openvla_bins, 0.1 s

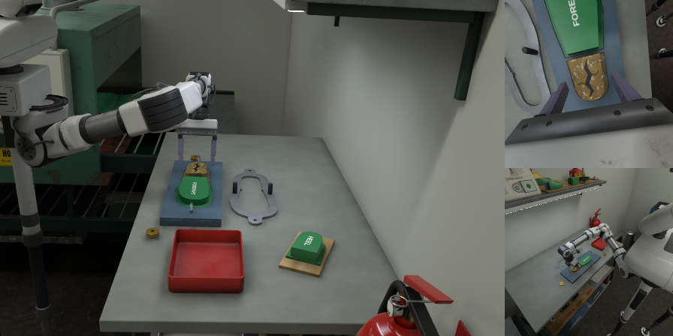R -162 -22 1460, -4 100 6, -100 -4 -6, 80. Base. Camera 607, 5 -92 -38

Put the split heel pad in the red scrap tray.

128 134 128 128 128 128 185 128 128 128
